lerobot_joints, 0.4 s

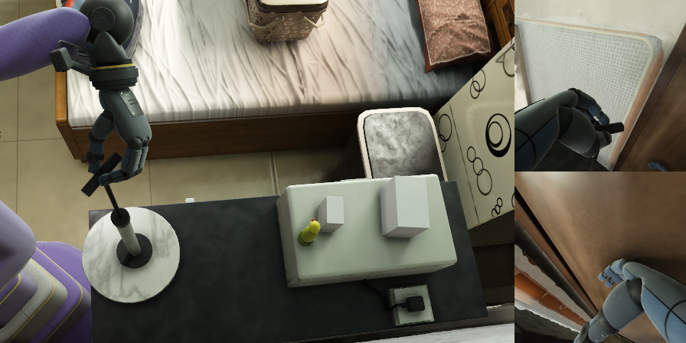R joints 6 19 -22 137 10 -89 94, 401 -136 82, 29 69 -67, 76 -59 -28, 83, tips 17 -11 104, 26 92 107, 7 92 107. L joints 170 -8 120 83 -106 -102 -23, 356 326 616, 5 -77 -64, -100 -7 -1, 8, tips 17 -28 105, 26 -51 106, 7 -51 106. Torso joints 762. Camera 604 204 1371, -10 33 -94, 78 61 13
{"right_j1.pos": 6.3, "right_j2.pos": 19.2, "right_j3.pos": -22.0, "right_j4.pos": 136.8, "right_j5.pos": 10.3, "right_j6.pos": -89.3, "right_j7.pos": 93.5, "right_grip.pos": 100, "right_thumb_x.pos": 16.7, "right_thumb_y.pos": -10.8, "right_thumb_z.pos": 104.2, "right_index_x.pos": 26.3, "right_index_y.pos": 91.7, "right_index_z.pos": 106.6, "right_middle_x.pos": 7.2, "right_middle_y.pos": 91.7, "right_middle_z.pos": 106.6, "left_j1.pos": 170.2, "left_j2.pos": -8.3, "left_j3.pos": 120.5, "left_j4.pos": 82.6, "left_j5.pos": -106.3, "left_j6.pos": -102.1, "left_j7.pos": -22.9, "left_grip.pos": 9, "left_thumb_x.pos": 17.0, "left_thumb_y.pos": -28.1, "left_thumb_z.pos": 104.9, "left_index_x.pos": 26.3, "left_index_y.pos": -51.2, "left_index_z.pos": 106.0, "left_middle_x.pos": 7.2, "left_middle_y.pos": -51.2, "left_middle_z.pos": 106.0, "t1.pos": 761.8}

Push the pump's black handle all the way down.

{"right_j1.pos": 6.3, "right_j2.pos": 19.2, "right_j3.pos": -22.0, "right_j4.pos": 136.8, "right_j5.pos": 10.3, "right_j6.pos": -89.3, "right_j7.pos": 93.5, "right_grip.pos": 100, "right_thumb_x.pos": 16.7, "right_thumb_y.pos": -10.8, "right_thumb_z.pos": 104.2, "right_index_x.pos": 26.3, "right_index_y.pos": 91.7, "right_index_z.pos": 106.6, "right_middle_x.pos": 7.2, "right_middle_y.pos": 91.7, "right_middle_z.pos": 106.6, "left_j1.pos": 170.0, "left_j2.pos": -7.4, "left_j3.pos": 120.0, "left_j4.pos": 78.5, "left_j5.pos": -105.8, "left_j6.pos": -103.5, "left_j7.pos": -19.8, "left_grip.pos": 0, "left_thumb_x.pos": 20.0, "left_thumb_y.pos": -52.9, "left_thumb_z.pos": 93.8, "left_index_x.pos": 26.3, "left_index_y.pos": -33.4, "left_index_z.pos": 96.8, "left_middle_x.pos": 7.2, "left_middle_y.pos": -41.4, "left_middle_z.pos": 101.8, "t1.pos": 761.8}
